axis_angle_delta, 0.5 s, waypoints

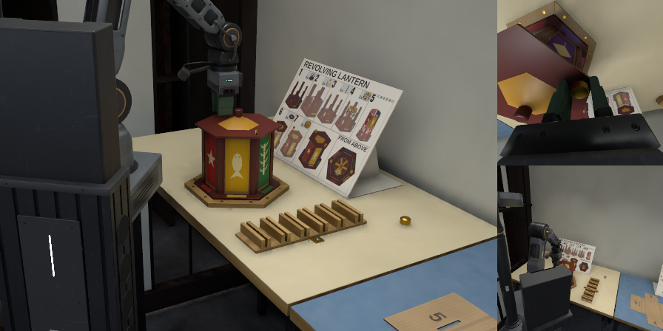R 306 -232 993, 1 0 -100, 86 52 1, 31. Base. Camera -1200 -533 1449, 92 14 -37, 16 -99 2

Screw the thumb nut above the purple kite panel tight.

position: 0.0 0.0 0.0; rotation: 0.00 0.00 -1.00 18.9; gripper: 2.0
base: 0.0 0.0 0.0
